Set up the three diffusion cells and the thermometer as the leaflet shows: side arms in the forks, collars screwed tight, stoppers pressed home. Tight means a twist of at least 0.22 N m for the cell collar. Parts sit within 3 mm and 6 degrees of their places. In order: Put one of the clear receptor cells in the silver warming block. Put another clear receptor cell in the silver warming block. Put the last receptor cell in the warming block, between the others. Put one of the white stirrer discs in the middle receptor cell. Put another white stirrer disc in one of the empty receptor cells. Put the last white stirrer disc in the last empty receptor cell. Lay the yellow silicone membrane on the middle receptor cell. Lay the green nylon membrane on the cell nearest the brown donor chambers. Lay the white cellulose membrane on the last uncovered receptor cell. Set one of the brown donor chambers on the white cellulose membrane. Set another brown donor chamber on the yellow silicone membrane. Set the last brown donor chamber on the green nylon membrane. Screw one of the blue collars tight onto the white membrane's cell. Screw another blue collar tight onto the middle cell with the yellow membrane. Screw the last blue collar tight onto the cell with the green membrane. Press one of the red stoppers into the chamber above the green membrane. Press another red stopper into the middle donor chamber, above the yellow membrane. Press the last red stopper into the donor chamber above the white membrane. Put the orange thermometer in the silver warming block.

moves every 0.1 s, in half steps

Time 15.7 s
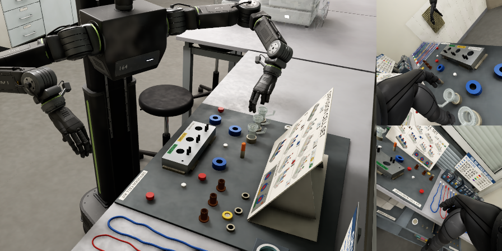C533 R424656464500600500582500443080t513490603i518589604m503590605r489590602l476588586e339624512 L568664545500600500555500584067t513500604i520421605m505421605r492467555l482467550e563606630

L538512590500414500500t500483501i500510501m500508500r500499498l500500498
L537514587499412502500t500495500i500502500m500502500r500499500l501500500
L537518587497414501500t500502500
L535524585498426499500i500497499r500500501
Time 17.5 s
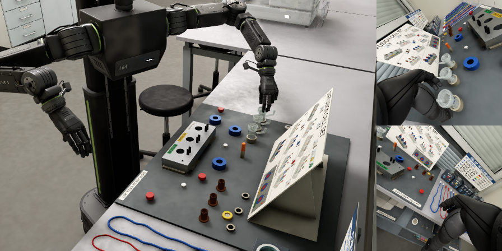C533 R424656464500600500582500443080t513490603i518589604m503590605r489590602l476588586e339624512 L578679567500600500491500600050t513493605i520430605m505430605r492466555l483467550e552613657

Lt500499500i500502500m500502500r500501500
Lt500495500i500504500m500504500
Lt500502500i501500500m500500501r500500501
Lt500501500i500499500m500499500l500500501
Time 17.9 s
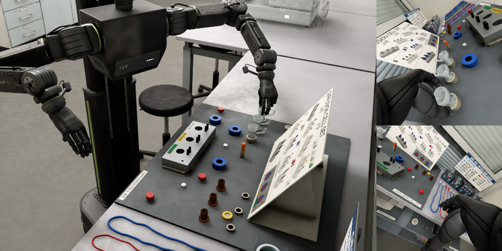C533 R424656464500600500582500443080t513490603i518589604m503590605r489590602l476588586e339624512 L578682568500600500491500600044t513489605i520432605m505432605r492466556l482467550e552613656

L499500502i500499500
hold
Lt500497500i500503500m500503500
Lt500495500i500505500m500505500
Lt500495500i500505500
Lt500495500i500505500m500505500
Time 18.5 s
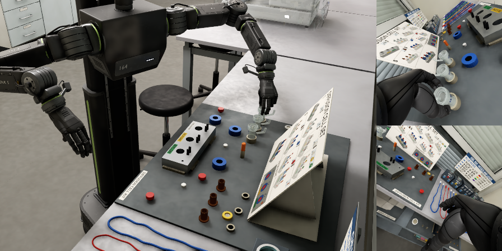C533 R424656464500600500582500443080t513490603i518589604m503590605r489590602l476588586e339624512 L578682568500600500491500600036t513485605i520437605m505436605r492466556l482467550e552613656

Lt500496500i500505500m500505500
Lt500499500i500505500m500505500
Lt500496499i500502499m500501499r500500499l500500499
Lt501488498i499505499m500504499r500500498l500500498
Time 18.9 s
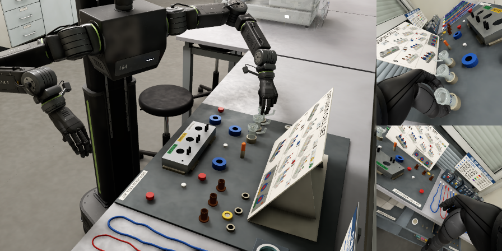C533 R424656464500600500582500443080t513490603i518589604m503590605r489590602l476588586e339624512 L578682567500600500491500600034t513484605i520439605m505438605r492466556l482467550e552613656

Lt501480495i499507498m500507497r500500497l501500498
Lt502480495i499509498m500509497l501500498
L497494501t501480495i499511498m500511497r500500498l501500498
L497470501r500500498
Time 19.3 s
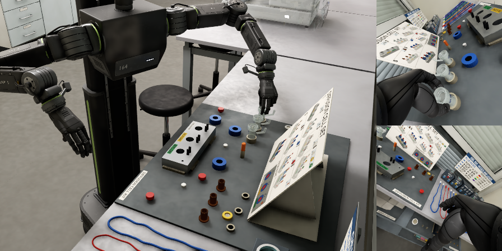C533 R424656464500600500582500443080t513490603i518589604m503590605r489590602l476588586e339624512 L578682568500600500491500600031t513482604i520439605m505438605r492466553l483467547e552613656

L494442498r500500498l500500498
L483410489t502481495r500500498l500500498
L465390475
L440392455r500500498l500499498
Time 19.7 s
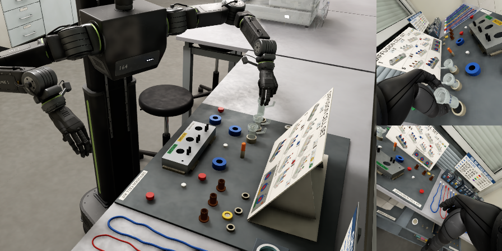C533 R424655464500600500582500443080t513490603i518589604m503590605r489590602l476588586e339624512 L575669565500600500491500600031t513482604i520440605m506439605r492467551l482467545e551612658

L419408437e518478474
L400430424e527472454
Re503500499 L390450416t502480495r500499498l500499499e537464437
L382466413e540460423
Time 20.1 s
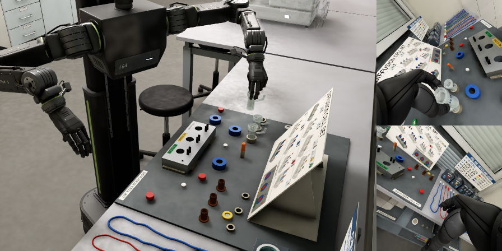C533 R424656464500600500582500443080t513490603i518589604m503590605r489590602l476588586e339623512 L560659554500600500491500600031t513482604i520440605m506439605r492466549l482466544e554609652

L379478410
L377488409
L377498409
L377504409r500499499l500499499
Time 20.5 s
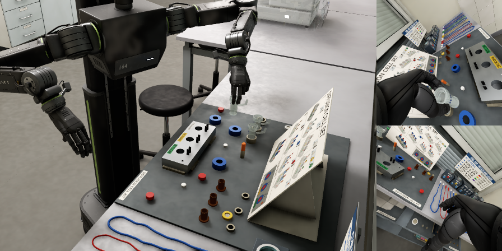C533 R424656464500600500582500443080t513490603i518589604m503590605r489590602l476588586e339624512 L542657540500600501491499600031t513482604i520440605m506439605r492466548l482465543e561603637

L377510409
L377514409498502499500e514480337
L378516407e501484330
L378520407e489492328
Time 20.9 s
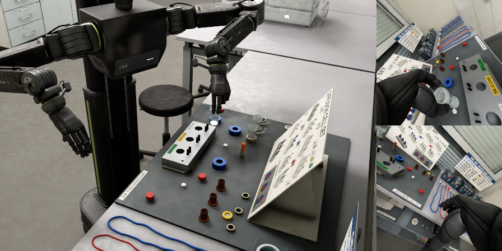C533 R424656464500600500582500443080t513490603i518589604m503590605r489590602l476588586e339624512 L524659526501600501491499600031t513482604i520440605m506439605r492465547l482465543e564599613

L380524408e476504330
L379528410e465514337
L383532411e452522343
L394534422e447528362
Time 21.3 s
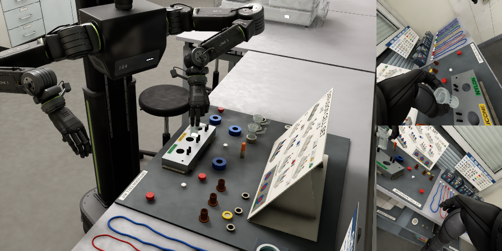C533 R424656464500600500582500443080t513490603i518589604m503590605r489590602l476588586e339624512 L506664512501600501492499600031t513482604i520440605m506439605r492465547l482465543e559600588

L411536434e449530386
L439534457
L468530478
L487524493
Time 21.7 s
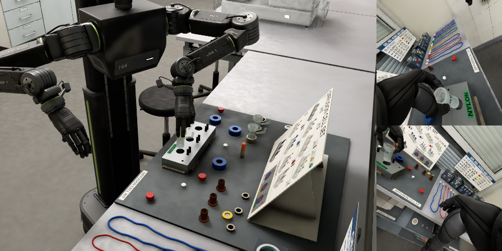C533 R424656464500600500582500443080t513490603i518589604m503590605r489590602l476588586e339624512 L497669505501600500492500600031t513482604i520440605m506439605r492465547l482465543e553604573

L498518499
L499514502
hold
hold
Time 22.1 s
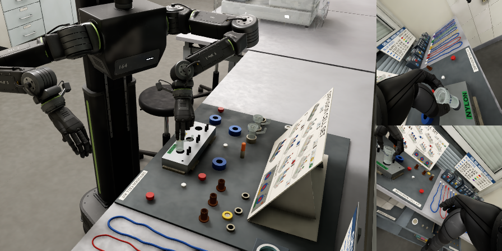C533 R424656464500600500582500443080t513490603i518589604m503590605r489590602l476588586e339624512 L496671504501600500491500600031t513482604i520440605m506439605r492465547l482465543e552606572

L501502503t503480495r499499500
hold
hold
hold
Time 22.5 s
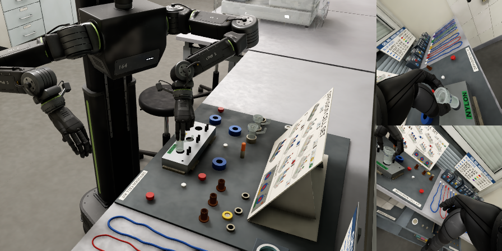C533 R424656464500600500582500443080t513490603i518589604m503590605r489590602l476588586e339624512 L497672504501600500491500600031t514482605i520440605m506439605r491464547l482465543e552606573

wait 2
L501500504
L504502506
L504506506
L504510506
L502512505
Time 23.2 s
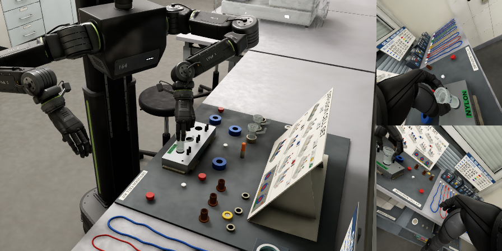C533 R424656464500600500582500443080t513490603i518589604m503590605r489590602l476588586e339624512 L497672505501600500491500600031t514482605i520440605m506439605r491464547l482465543e553607573

L501514503
L501514503
L499514502
L499514502
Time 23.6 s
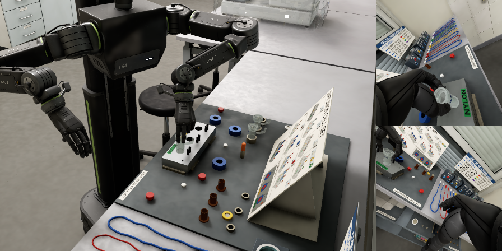C533 R424656464500600500582500443080t513490603i518589604m503590605r489590602l476588586e339624512 L497675505501600500491500600031t514482605i520440605m506439605r491464547l482465543e553609573

L499516502
L499516502
L499516502
L499514502
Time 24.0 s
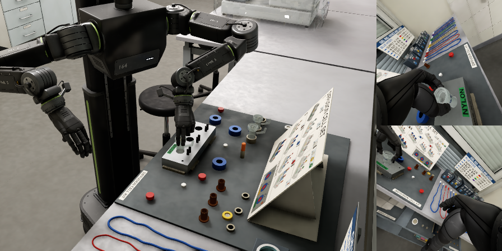C533 R424656464500600500582500443080t513490603i518589604m503590605r489590602l476588586e339624512 L497677505501600500491500600031t514482605i520440605m506439605r491464547l482465543e553610573

L499514502
L499514502t501480495
L499516502
L499512502
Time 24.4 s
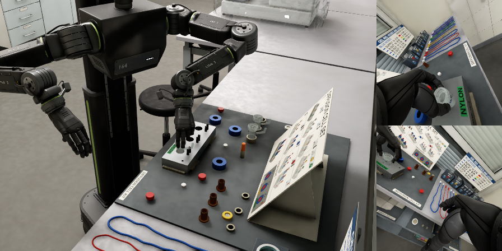C533 R424656464500600500582500443080t513490603i518589604m503590605r489590602l476588586e339624512 L497680505501600500491500600031t514482605i520440605m506439605r491464547l482465543e552612572

L499508502
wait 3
Lt500490498i499505499m500505499
Lt500501500i500501500m500501500
Li500499500m500499500
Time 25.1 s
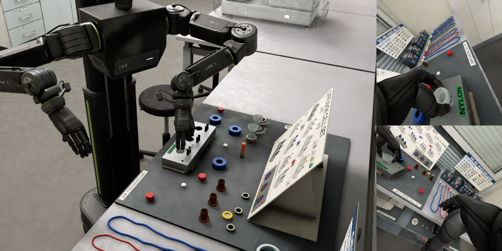C533 R424656464500600500582500443080t513490603i518589604m503590605r489590602l476588586e339624512 L497681505501600500491500600032t514483605i520439605m506439605r491464547l482465543e552613572

Lt500501500i500498500m500498500
Lt500501500i500497500m500497500
Lt500502500i500497500m500497500
Lt500508500i500492500m500492500r500502502l500501503
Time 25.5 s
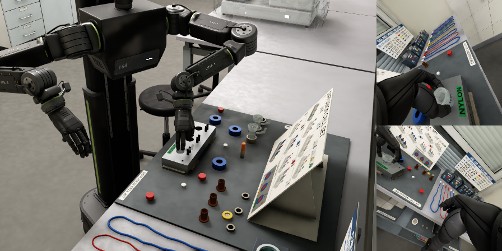C533 R424656464500600500582500443080t513490603i518589604m503590605r489590602l476588586e339624512 L497681505501600500491500600037t514485605i520437605m506436605r491464547l482465543e552613572

Lt499512500i500487500m500488500r500503503
Lt499512500i500488500m500489500r500501505l501502505
Lr500500504l500501502
Lr500500503l501502503
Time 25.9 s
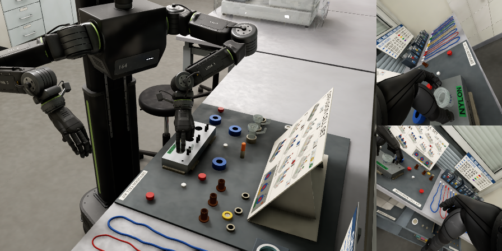C533 R424656464500600500582500443080t513490603i518589604m503590605r489590602l476588586e339624512 L497681505501600500491500600062t513498605i520424606m506424605r491466552l482466547e552613572

Lr500501502l501501502
L504486506r500500502l501501502e505482504
L513464511r500500502
L534446525500508500500l500500501
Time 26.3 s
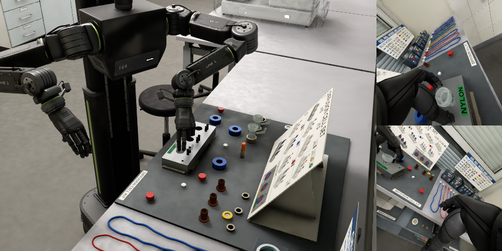C533 R424656464500600500582500443080t513490603i518589604m503590605r489590602l476588586e339624512 L498678505501600500492500600064t513499605i520423606m506423605r491466555l482468549e553611573

L563438544500520500500
L591444560500534500500
L610454573502544501500e549442641
L620466581502550501500e540442650
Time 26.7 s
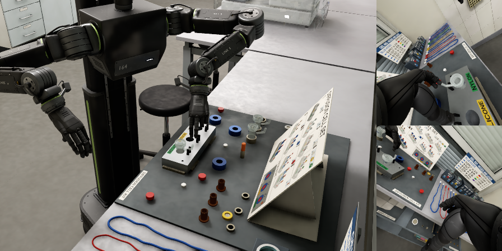C533 R424656464500600500582500443080t513490603i518589604m503590605r489590602l476588586e339625512 L511670514501600501508499600064t513499605i520423606m506423605r491467555l482468550e560604588

L622476582501556503500
L624482581499558502500
L625486579499560502500
L627488577497560501500
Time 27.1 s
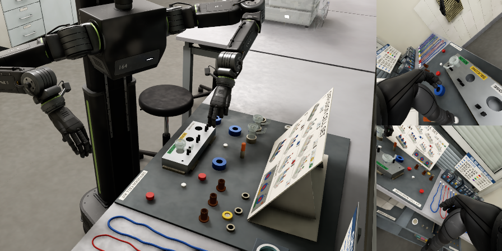C533 R424656464500600500582500443080t513490603i518589604m503590605r489590602l476588586e339624512 L530668526501600501538498593064t513499605i520423606m506423605r491467555l482468550e563597609

L627492579497562501500
L626496581497562503500
L623498582499562504500
L623502582499558504500e496534545
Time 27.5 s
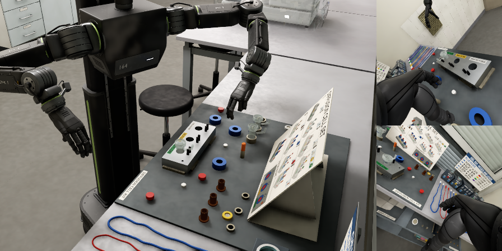C533 R424656464500600500582500443080t513490603i518589604m503590605r489590602l476588586e339624512 L549667537501600500564500576064t513499605i520423606m506423605r491467555l482468550e564604624

L623506582499554502500e497522527
L617512578499544502500e498518516
L603516569500532500500e499516508
L577520553e500508500
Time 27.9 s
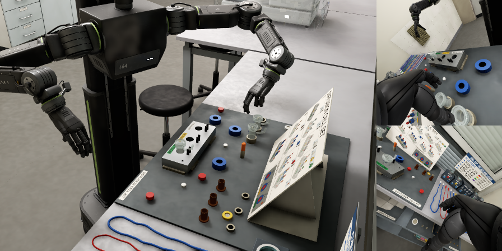C533 R424655464500600500582500443080t513490603i518589604m503590605r489590602l476588586e339624512 L566669548500600499580501560064t513499605i520423606m506423605r491467555l482468550e563607628

L547522534e501508496
L523518519
hold
hold
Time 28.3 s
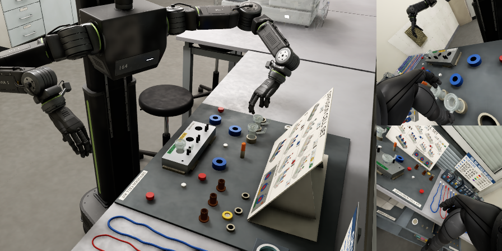C533 R424656464500600500582500443080t513490603i518589604m503590605r489590602l476588586e339624512 L570672551500600499581500559064t513499605i520423606m506423605r491467555l482468550e563608628

hold
hold
L499514502t500498500i500502500m500503500
L499530502t500493500i500507500m500505500
L501544504t500491500i500504500
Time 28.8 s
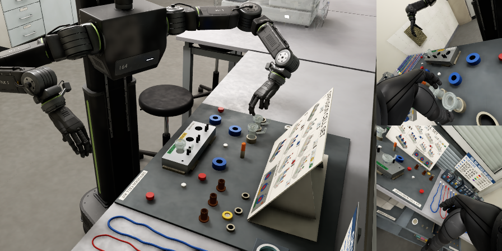C533 R424656464500600500582500443080t513490603i518589604m503590605r489590602l476588586e339624512 L571674551500600500581500558057t513495605i520427606m506426605r491467555l482468550e563609628

L501550504502502501500t500496500i500504500m500505500
L499546504t500497500i500504500m500505500
L499538502t500499500i500501500m500501500
L499524502t500492499i499504499m500503499r500500499l500499499
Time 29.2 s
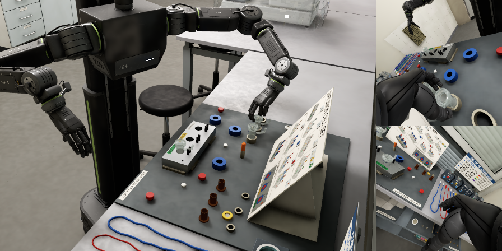C533 R424656464500600500582500443080t513490603i518589604m503590605r489590602l476588586e339624512 L571681552500600501582500558049t513491605i520430606m505430605r491467555l482468550e564612626

L499514502t500498500i500502500m500501500r500500501l500499500
Lt500494500i500504500m500505500r500499500
Lt500502500i500500501m500500501r500500501
Li500499500m500499500
Li500499500m500498500
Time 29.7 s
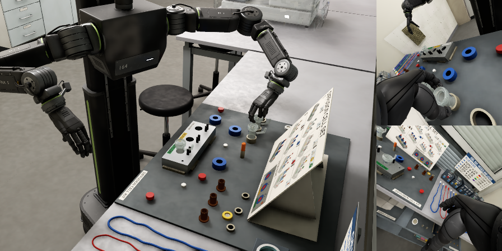C533 R424656464500600500582500443080t513490603i518589604m503590605r489590602l476588586e339624512 L571683552500600501582500558044t513489604i520432606m505432606r491466556l482467550e564612625

Lt500497500i500504500m500504500
Lt500495500i500505500m500505500
Li500505500m500505500
Lt500496500i500506500m500506500
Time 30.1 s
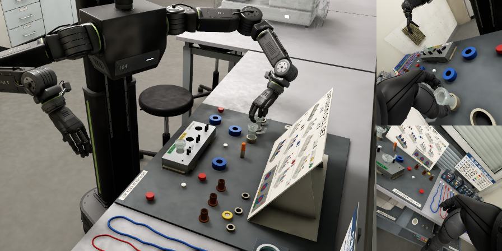C533 R424656464500600500582500443080t513490603i518589604m503590605r489590602l476588586e339624512 L571683552500600501582500558036t513485604i520437606m505437606r491466556l482467550e564612625

Lt500496500i500506500m500506500
Lt500501500i500506500m500501500
Lt500496499i500502499m500502499
Lt501488498i499505499m500506498r500500498l500500499
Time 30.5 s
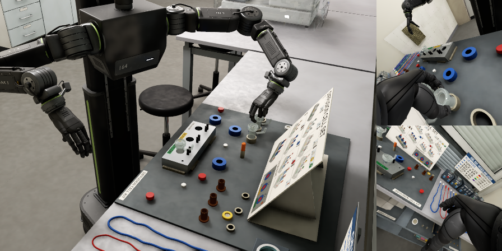C533 R424656464500600500582500443080t513490603i518589604m503590605r489590602l476588586e339624512 L571682552500600501582500558033t513485604i520440606m505439606r491466556l482467550e564612625

Lt502481496i499507498m499509497l501500498
Lt501485498i499506499m500507498r500500497
L499494502t501486497i499508498m500508497l501500498
L497472501r500500498l500500498
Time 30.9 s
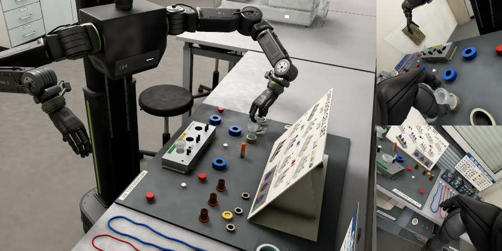C533 R424656464500600500582500443080t513490603i518589604m503590605r489590602l476588586e339624512 L571682552500600501582500558031t513483604i520441605m506439605r492467553l482467547e564612625

L491448501m500508498r500500498
L463430495r500500498l500500498e495472520
L427424489e494470528
L396430482t501483496m499508497r500500498l500499498e495468520
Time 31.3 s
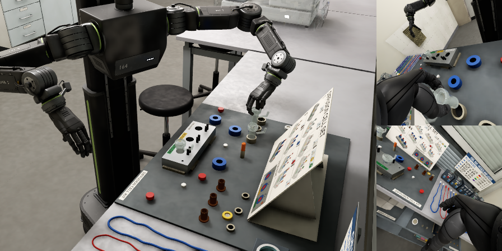C533 R424655464500600500582500443080t513490603i518589604m503590605r489590602l476588586e339624512 L565673550500600500582500558031t513484604i520441605m506439605r492467551l482467545e563609628

L376442479t501481496i499509498m499509497r500500498
L366454477t502480495m499510497l500499498
L360464475497500501500i499510498r500499498
L358472477l500499499
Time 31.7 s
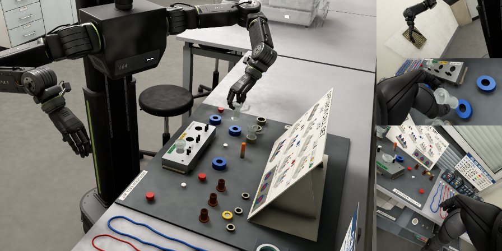C533 R424656464500600500582500443080t513490603i518589604m503590605r489590602l476588586e339624512 L545666547501600500581499558031t513483604i520441605m505439605r492466548l482465543e563606630

L356478476e504482472
L354486475e506474453
L358498477
L375514481499500502500r500499499
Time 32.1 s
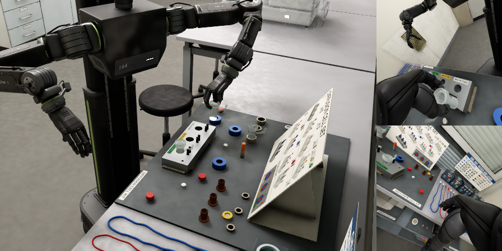C533 R424656464500600500582500443080t513490603i518589604m503590605r489590602l476588586e339624512 L524664543501600500581499558031t513483604i520441606m505439605r492466548l482465543e563602624

L399528485
L433534491
L463532497
L483526500
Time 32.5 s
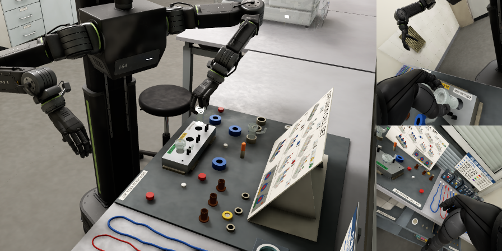C533 R424656464500600500582500443080t513490603i518589604m503590605r489590602l476588586e339624512 L514669541500600500581500558031t513483604i520441606m505439605r492465547l482465543e564602616

L495520502t501483496i499508498m500509497r500499500
L497514501t501486497i499507498m500507498
hold
L499504502
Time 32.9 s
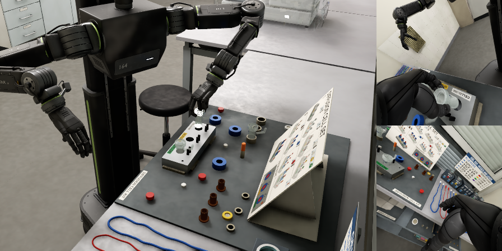C533 R424656464500600500582500443080t513490603i518589604m503590605r489590602l476588586e339624512 L513671541500600500581500558031t513483604i520441605m505439605r492464547l482465543e564603616

hold
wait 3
L503502503
L504504506
L504510506
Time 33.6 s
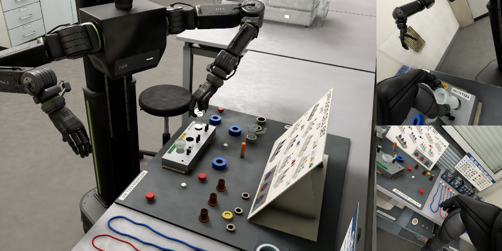C533 R424656464500600500582500443080t513490603i518589604m503590605r489590602l476588586e339624512 L514672541500600500581500558031t513483604i520441605m505439605r492464547l482465543e564604616

L502512505
L501514503
L499514502
L499516502
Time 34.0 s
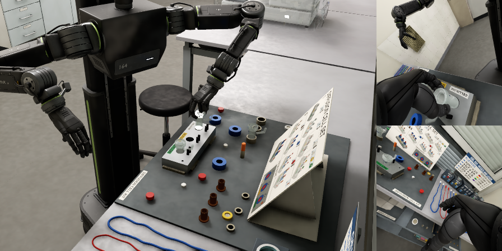C533 R424656464500600500582500443080t513490603i518589604m503590605r489590602l476588586e339624512 L514674541500600500581500558031t513483604i520441605m505439605r492464547l482465543e564605616

L499516502
L497516503
L497514503
L497514503
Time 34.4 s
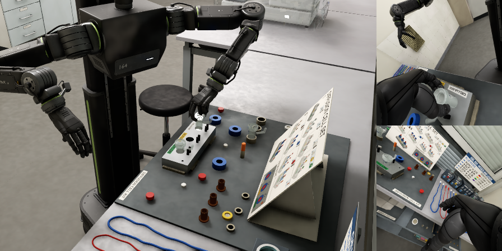C533 R424656464500600500582500443080t513490603i518589604m503590605r489590602l476588586e339624512 L514676541500600500581500558031t513483604i520441605m505439605r492464547l482465543e564606615

L497514503
L497514503e500502494
L497514501e500500489
L499514502
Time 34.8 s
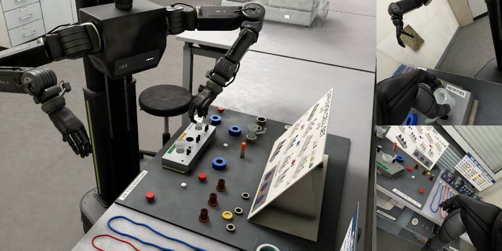C533 R424656464500600500582500443080t513490603i518589604m503590605r489590602l476588586e339624512 L514679542500600500581500558031t513483604i520441605m505439605r492464547l482465543e564606614

L499516502
L499514504
L497510503
hold
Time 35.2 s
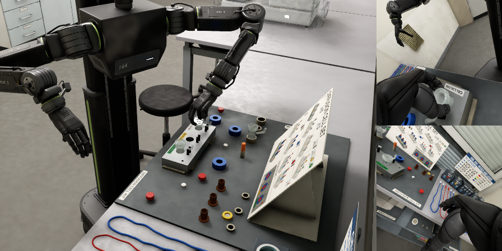C533 R424656464500600500582500443080t513490603i518589604m503590605r489590602l476588586e339624512 L514681542500600500581500558031t513483604i520441605m505439605r492464547l482465543e565607613

hold
hold
Lt500487498i499506499m501507498
Lt500494499i499503499m500503499
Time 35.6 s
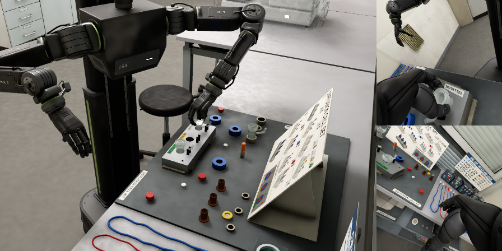C533 R424656464500600500582500443080t513490603i518589604m503590605r489590602l476588586e339624512 L513681542500600500581500558031t513484604i520441605m505439605r492464547l482465543e565607613

Lt500501500i500499500m499500500
Lm499499500
Lt500501500i500498500m500498500
Lt500502500i500498500m500497500
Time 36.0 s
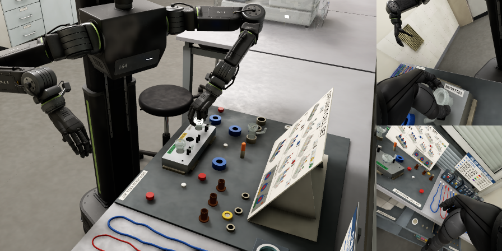C533 R424656464500600500582500443080t513490603i518589604m503590605r489590602l476588586e339624512 L513681542500600500581500558035t512485604i520439605m505437606r492464547l482465543e565607613

Lt500504500i500496500m500496500
Lt500509500i500490500m500491500r500500503l501502502
Lt500513500i500485500m500487500r500501503l500501502
Lt500510500r500502506l500501504
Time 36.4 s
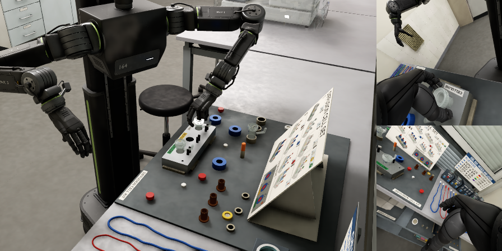C533 R424656464500600500582500443080t513490603i518589604m503590605r489590602l476588586e339624512 L513681542500600500581500558057t512495605i520427606m505426606r492465550l482466545e565607613

Lr500501503l500501502
Lm501498500r500500503l501502503
Lr500500502l501501503
L506482500500498500500
L515456499500494500500r500500502
